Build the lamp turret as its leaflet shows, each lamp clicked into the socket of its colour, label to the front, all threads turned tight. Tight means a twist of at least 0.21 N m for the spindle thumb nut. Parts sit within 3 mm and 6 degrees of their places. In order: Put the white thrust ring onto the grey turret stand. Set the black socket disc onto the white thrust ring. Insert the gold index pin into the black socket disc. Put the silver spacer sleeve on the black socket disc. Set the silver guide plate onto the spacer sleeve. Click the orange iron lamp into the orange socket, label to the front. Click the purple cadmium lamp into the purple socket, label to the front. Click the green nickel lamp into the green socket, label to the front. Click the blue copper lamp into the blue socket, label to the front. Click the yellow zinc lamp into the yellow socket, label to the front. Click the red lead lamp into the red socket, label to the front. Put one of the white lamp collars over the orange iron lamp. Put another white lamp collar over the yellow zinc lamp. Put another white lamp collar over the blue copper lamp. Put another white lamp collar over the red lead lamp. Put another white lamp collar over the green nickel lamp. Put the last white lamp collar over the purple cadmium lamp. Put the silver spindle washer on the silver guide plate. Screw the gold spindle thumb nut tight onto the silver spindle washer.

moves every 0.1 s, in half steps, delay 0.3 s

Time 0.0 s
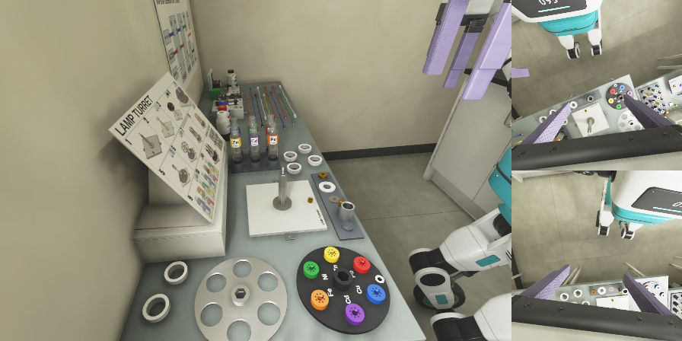C536 R620549415500600500481500402128e670500467 L582533354500600500481500402128e632488302

hold
B503500495
B511500483
B522499467
R497502504 L496502504 B532499453
B540498442
B544497435
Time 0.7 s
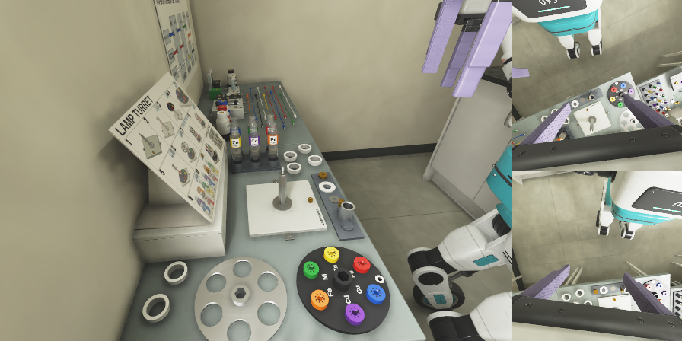C536 R618549419499600500476500403128e671500469 L578532361500600500476500403128e625488307

B546497432
B544498434
B539498441
B532498451
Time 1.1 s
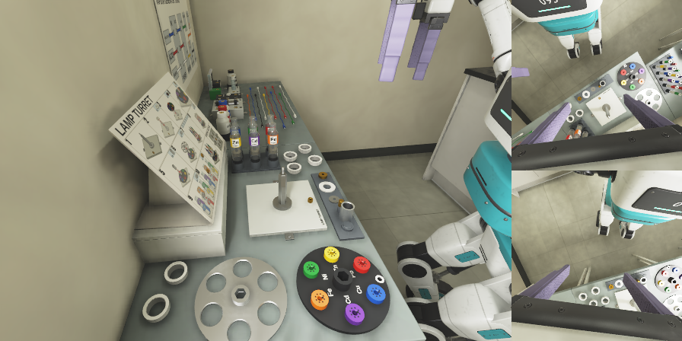C536 R613549438500600500458500409128e675500477 L563533389500600500458500409128e598488326

B524499464
B513500480
B505500497
R500498496 L502498495 B505500513
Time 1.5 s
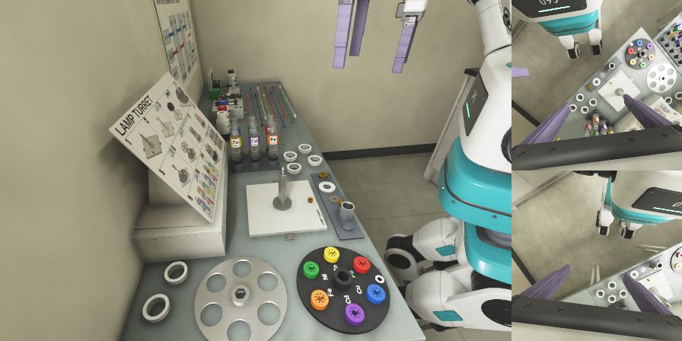C536 R612549454500600499445499417128e680500482 L555533413500600500445500417128e580488345

B511500527
L496502500 B518500541
B525501553
L498500496 B529502562
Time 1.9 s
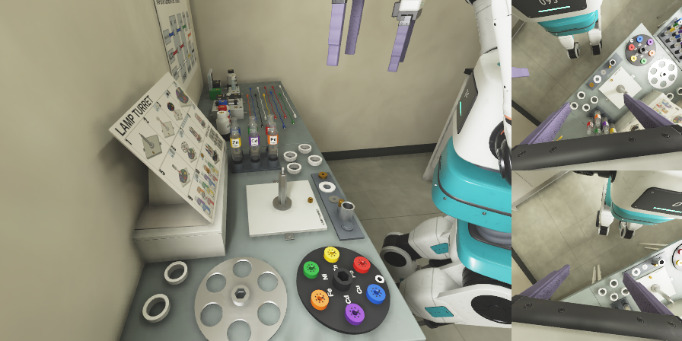C536 R608549453499600500447499415128e674500484 L551532411500600500447500415128e578488345

R496500497 B532502568
B533502571
B533502571
L500500500 B531502567
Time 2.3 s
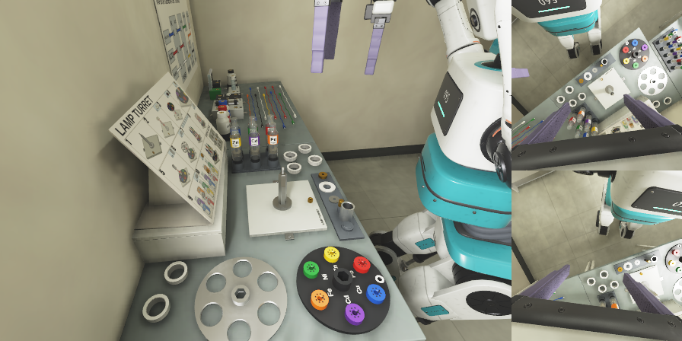C536 R582549449500600500463500407128e642500491 L535533396500600500463500407128e574488336

B528502561
B523501552
R503500501 B518501540
B512500526
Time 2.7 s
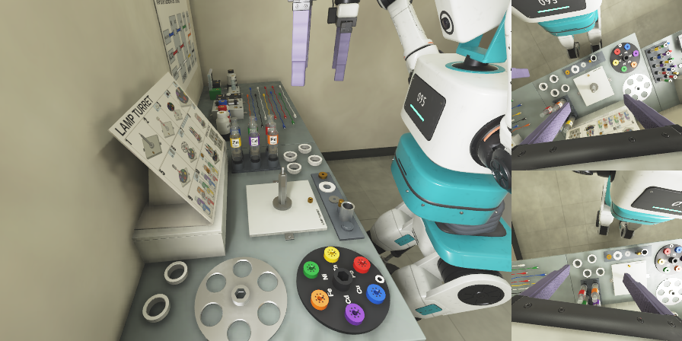C536 R556549438500600500483500401128e605500492 L520533377500600500483500401128e571488326

L502500504 B505500512
R504498503
R504498503
hold
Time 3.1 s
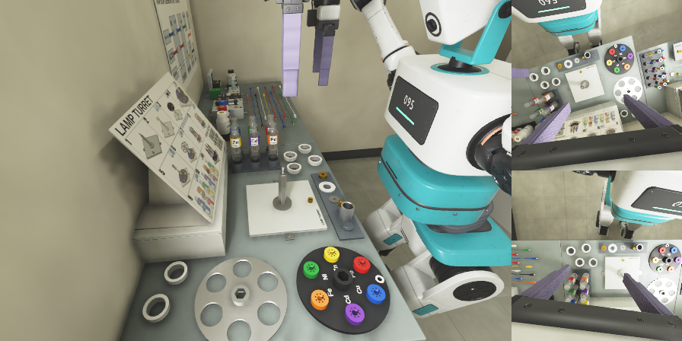C536 R545549432500600500492500400128e590500490 L515533368500600500492500400128e570488322

hold
hold
hold
R503514492499504498460 L506502481500498500460e501500475
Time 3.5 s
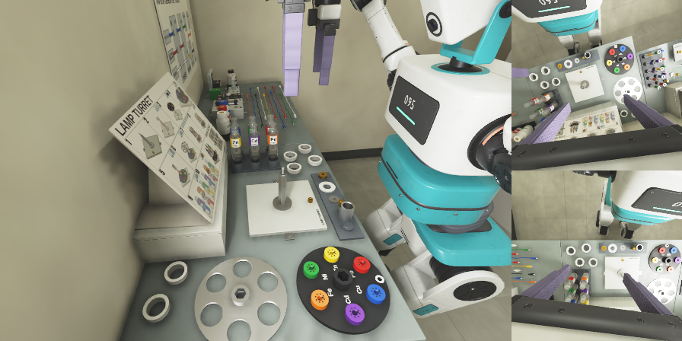C536 R546549433500600500492500400128e591500491 L516533369500600500492500400128e571488322

R507534483500510496460 L513508460500498500460e504502445
R512562474501516493460 L522522433500498500460e504510411
R514584470500520491500 L528536417500496500460e503524386
R513594469497522490460 L530546409500494500460e503538380
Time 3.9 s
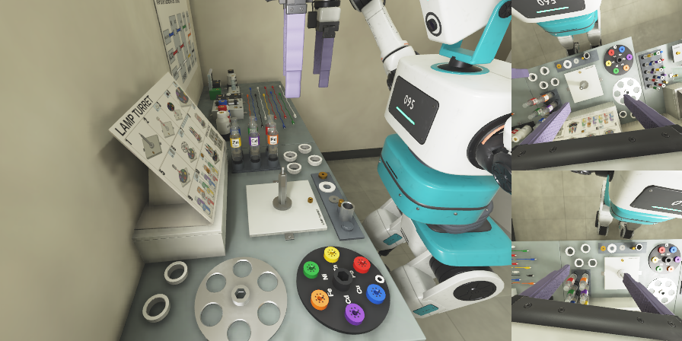C536 R547552431501600499489500401128e590500490 L517534365500600500493500400127e571488317

R513596469495522489474 L530550409500494500473e512542389
R515596468495524489500 L530552409499494498500e513550397
R515596468497524490500 L529552411499494498500
R513596469496524491500e462514486 L529554411e520560411
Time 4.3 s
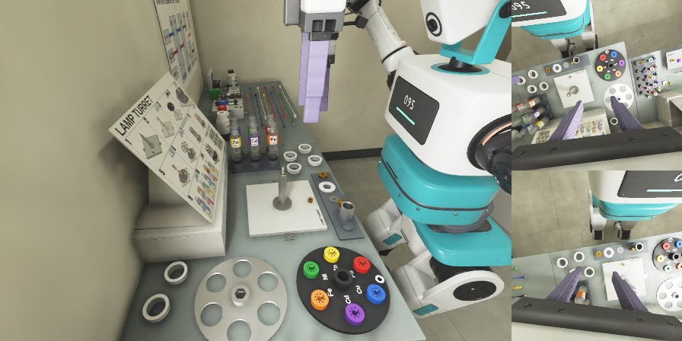C536 R550572424509600497473500404066e585502489 L523543345499600500497500400060e573495291

R512598470496522491500e461516484 L529554411499496498500e522570415
R513596469493522490500e457522481 L529556411499494498500e530572422
R512596470493524490500e454526480 L530558413499494498500e531578428
R512596470494524492500e453528479 L530558413499494498500e531588433
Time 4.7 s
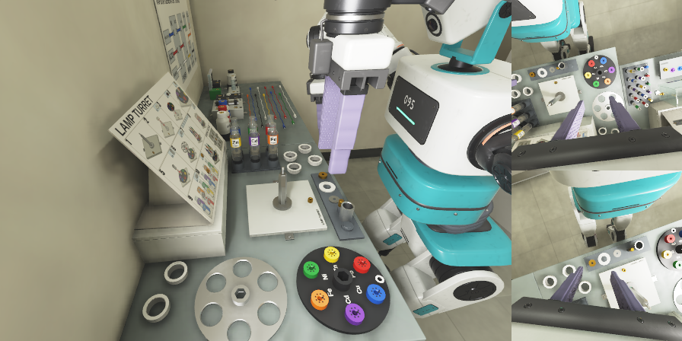C536 R553594417516598493456500410066e576505486 L530555326500600501500501400060e577509271

R511594472495522494500 L528558417497494499500
R509578478495518494500e458544492 L523554430497496499500
R505558484496514496500e467544501 L518544446500498500500
R502536490496508497500 L512530467500498500500
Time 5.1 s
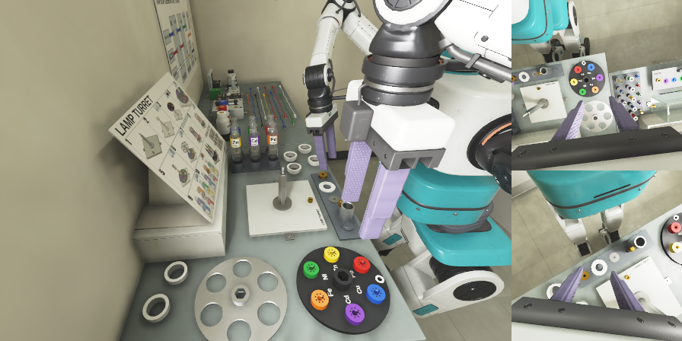C536 R556615410521597485441500420066e565511481 L536568307500600500505500400060e585528256

R502520495497504499500 L507518483e504524494
R500510500 L503508492e497510499
R500504500 L501504497e498502501
Le498500501
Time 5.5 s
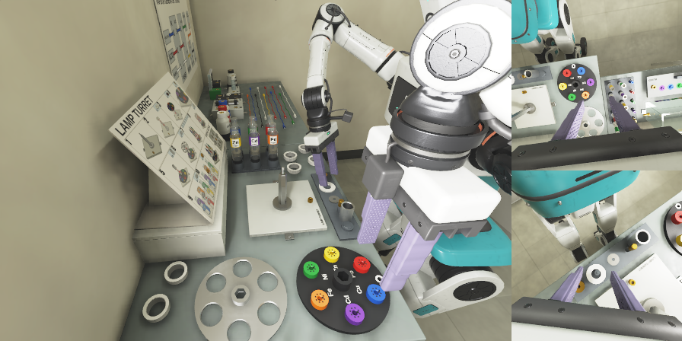C536 R557625408523596481435500424066e560518480 L539576298499600501507501400060e590538251

hold
R500500500
R500500500500502500500
hold
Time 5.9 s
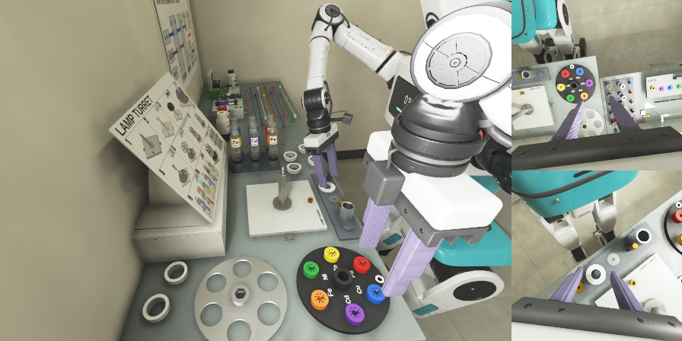C536 R557625408522596481435500424066e560518480 L539576298500600500507500400060e589539251

hold
R502516499e491516500
R504532498e482534504
R502532499e483538506
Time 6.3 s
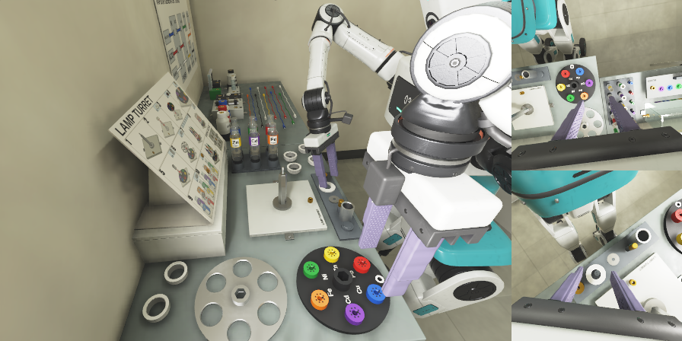C536 R557625408522596481434500425066e560518480 L539576298500600500507500400060e589539251

R500524500e488526504
R500512500e495510498
R502504499e497504499
hold
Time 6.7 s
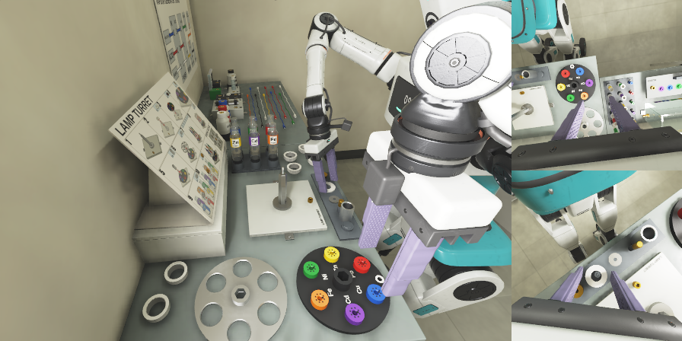C536 R557631408522596481434500425066e557525481 L539576298500600500507500400060e589539251

R500500500500498500460
R500500500500498500460
R500500500500500500460
hold
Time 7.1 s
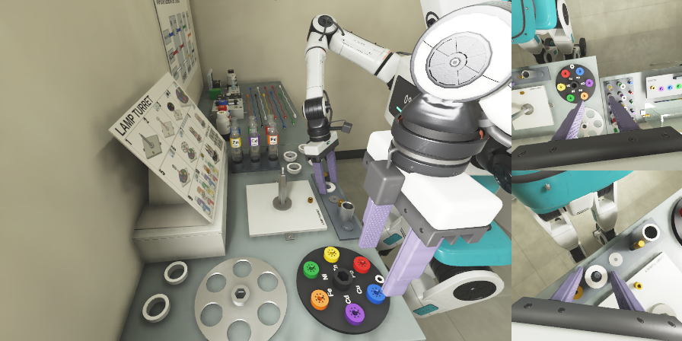C536 R557632407522596481434500424066e556525481 L539576298500600500507500400060e589539251

R500500500500500500460
R500500500500500500490
R500498500500500500490
R500482500500500500490
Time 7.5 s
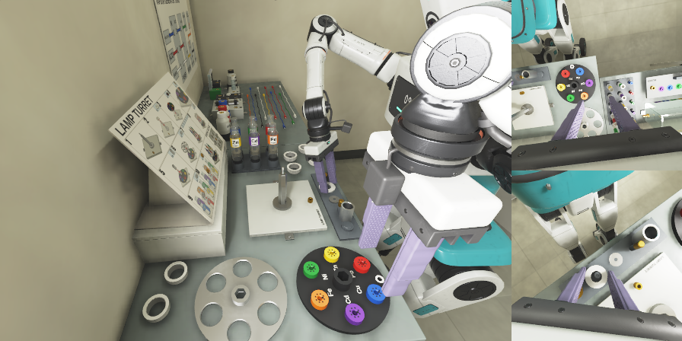C536 R557632407522596480434500424052e556525481 L539576298500600500507500400060e589539251

R496462497500498500500
R482440491500494500500
R465426484502490499500
R451422478502488499500e501478479
R444426472500488500500
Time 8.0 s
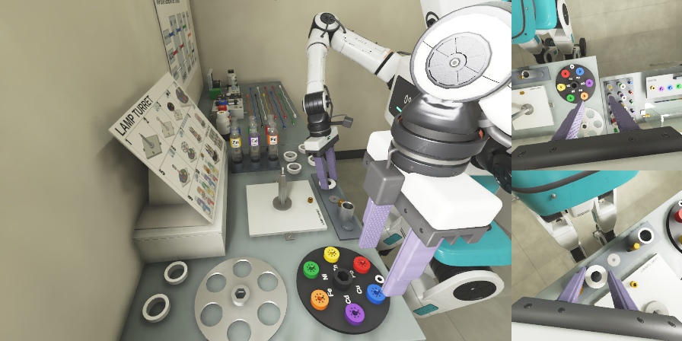C536 R555624407522596481436499423052e559523483 L539576298500600500507500400060e589539251

R438430471500488500500
R434436471500488500500
R430440468500488500500
R429442466498490501500e479494445
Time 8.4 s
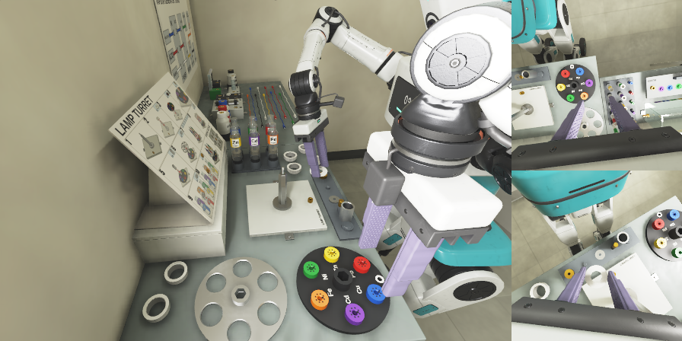C536 R543607401524596484443500418052e557519477 L539576298500600500507500400060e589539251

R427448465498490501500
R428456467501490502500
R439478472501490502500
R453496479
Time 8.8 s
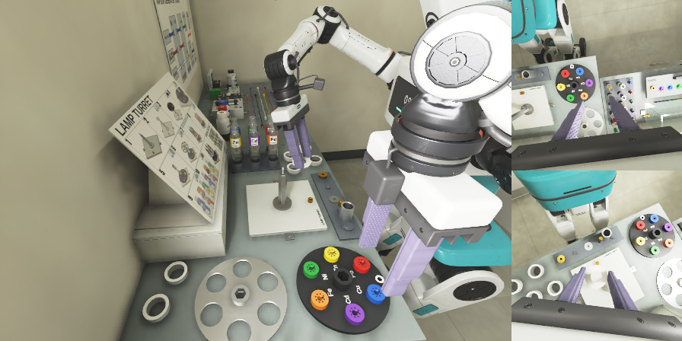C536 R528594394526595485451500413052e552519465 L539576298500600500507500400060e589539251

R472506489498496501500
R487510496
R497510499
R500506500501500502500
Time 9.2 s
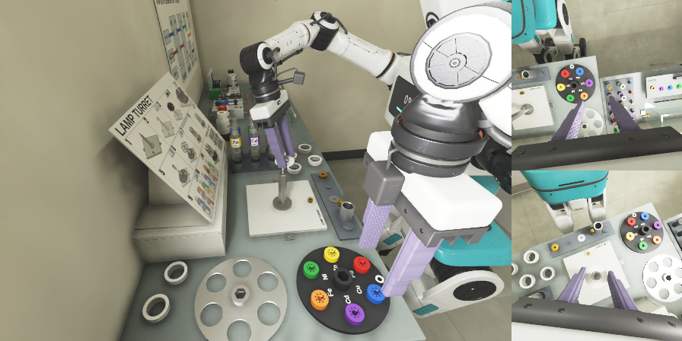C536 R518592389527595487456500410052e548522455 L539576298500600500507500400060e589539251

hold
hold
R500516500
R500532500
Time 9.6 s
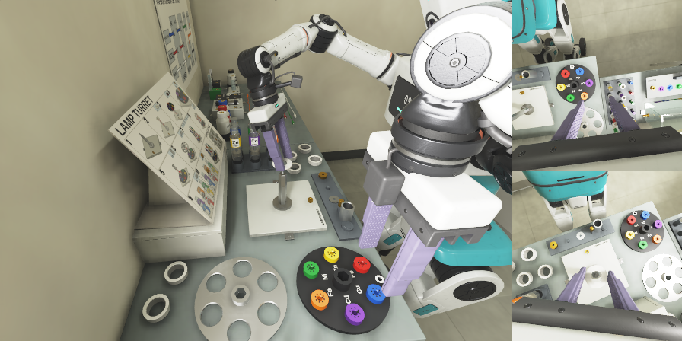C536 R517593389526596487456500410052e548523455 L539576298500600500507500400060e589539251

R500534500
R500530500e496508497
R500526500
R500524500
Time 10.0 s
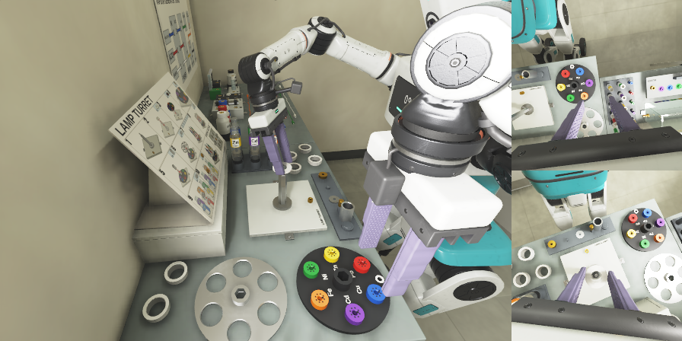C536 R517598389526596487456500410052e547525456 L539576298500600500507500400060e589539251

R500532500
R498548501500500500500
R498570501
R498596501
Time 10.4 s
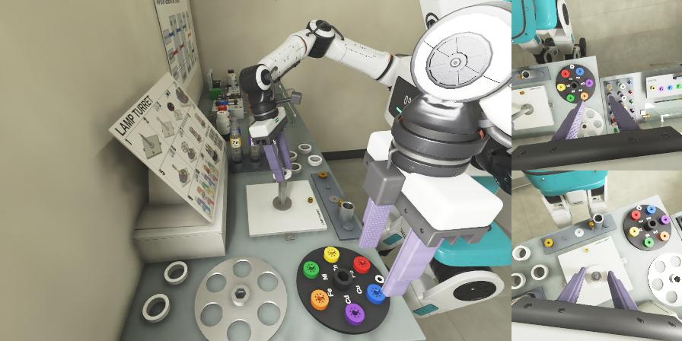C536 R517603389526596487456500410052e546527455 L540576298500600500507500400060e589539251

R498596501e485542492
R498594501e486540489
R497580504e488532486
R498564501e491530491
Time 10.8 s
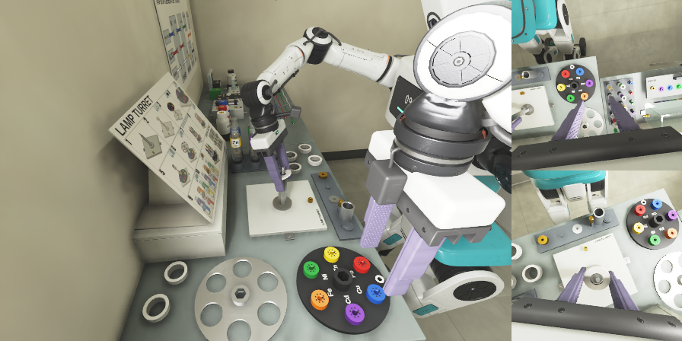C536 R518615389526596486456498410052e544533456 L540576298499600500507500400060e589539251

R500552500e492528493
R501548502e493522490
Re494520492
hold
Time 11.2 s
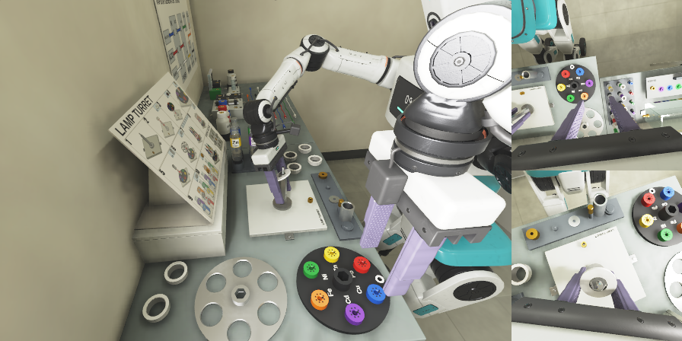C536 R517624389525596486456498410052e543537455 L540576298499600500507500400060e589539251

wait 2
R501518502
R501512502503500496517
R501510502
hold
